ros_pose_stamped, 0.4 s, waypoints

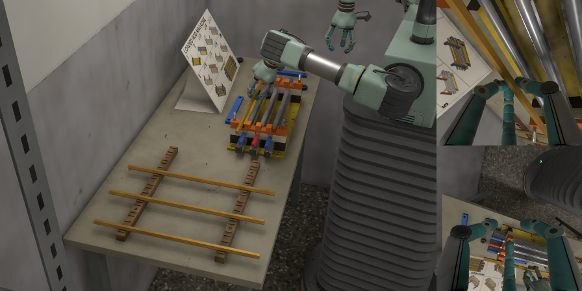R 331 -330 235, 0 0 -100, -1 100 0, 46, tips 0 -31 147, 27 15 147, -27 16 147. L 576 -62 104, 40 6 -92, -91 -14 -40, 6, tips 0 19 146, 4 -4 146, -5 -4 146. Base. Camera -78 1553 1119, 36 -73 -58, -90 -44 0
right_pose: {position: {x: 0.3306, y: -0.3305, z: 0.2354}, orientation: {x: 0.006, y: -1.000, z: 0.001, w: 0.001}}
right_gripper: {position: 0.0462}
right_thumb: {thumb_x: 0.0000, thumb_y: -0.0314, thumb_z: 0.1469}
right_index: {index_x: 0.0267, index_y: 0.0153, index_z: 0.1469}
right_middle: {middle_x: -0.0268, middle_y: 0.0160, middle_z: 0.1470}
left_pose: {position: {x: 0.5759, y: -0.0624, z: 0.1044}, orientation: {x: -0.742, y: 0.639, z: -0.133, w: 0.156}}
left_gripper: {position: 0.0056}
left_thumb: {thumb_x: 0.0000, thumb_y: 0.0194, thumb_z: 0.1460}
left_index: {index_x: 0.0045, index_y: -0.0043, index_z: 0.1460}
left_middle: {middle_x: -0.0052, middle_y: -0.0042, middle_z: 0.1457}
base: {forward: 0.0000, left: 0.0000, turn_left: 0.000}

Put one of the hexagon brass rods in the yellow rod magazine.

right_pose: {position: {x: 0.3303, y: -0.3305, z: 0.2355}, orientation: {x: 0.006, y: -1.000, z: 0.001, w: 0.000}}
right_gripper: {position: 0.0463}
right_thumb: {thumb_x: 0.0000, thumb_y: -0.0317, thumb_z: 0.1464}
right_index: {index_x: 0.0267, index_y: 0.0148, index_z: 0.1466}
right_middle: {middle_x: -0.0259, middle_y: 0.0154, middle_z: 0.1470}
left_pose: {position: {x: 0.5762, y: -0.0624, z: 0.0861}, orientation: {x: -0.740, y: 0.640, z: -0.134, w: 0.157}}
left_gripper: {position: 0.0307}
left_thumb: {thumb_x: 0.0000, thumb_y: -0.0089, thumb_z: 0.1285}
left_index: {index_x: -0.0277, index_y: 0.0161, index_z: 0.1145}
left_middle: {middle_x: 0.0253, middle_y: 0.0147, middle_z: 0.1156}
base: {forward: -0.0002, left: 0.0001, turn_left: 0.000}
